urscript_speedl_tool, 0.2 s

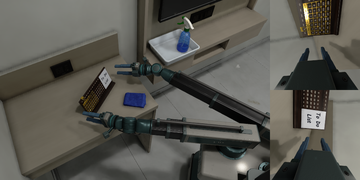R -103 977 875, -95 22 21, -20 -97 11, 42. L -246 978 557, -92 22 32, 20 97 -10, 42. Camera 1068, 0 80 60, 100 0 0

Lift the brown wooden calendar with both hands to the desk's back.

speedl(in_tool([-0.005, -0.091, 0.021, 0.01, 0.00, 0.00]), a=5) # right
rq_move(121) # right
speedl(in_tool([-0.001, 0.091, 0.017, 0.00, 0.00, 0.00]), a=5) # left
rq_move(121) # left
